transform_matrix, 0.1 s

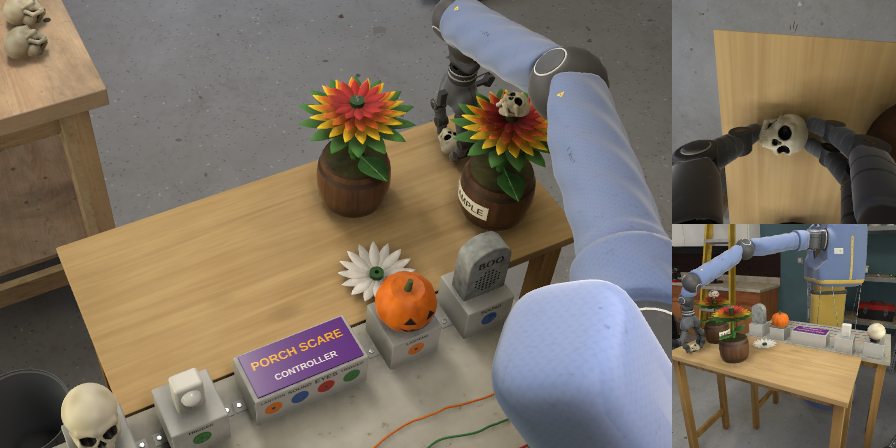R 626 -1034 28, 0 0 -100, -84 54 0, 55, tips 0 -39 176, 15 38 178, -15 38 178. Base. Camera 99 415 1499, 32 -57 -76, -86 -51 2
matrix: -0.544 -0.839 0.004 0.626 -0.839 0.544 0.001 -1.034 -0.003 -0.003 -1.000 0.028; gripper: 0.055; thumb: 0.000 -0.039 0.176; index: 0.015 0.038 0.178; middle: -0.015 0.038 0.178
base: 0.000 0.000 0.000

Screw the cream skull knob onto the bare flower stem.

gripper: 0.038; thumb: 0.000 -0.031 0.175; index: 0.015 0.033 0.177; middle: -0.015 0.032 0.177
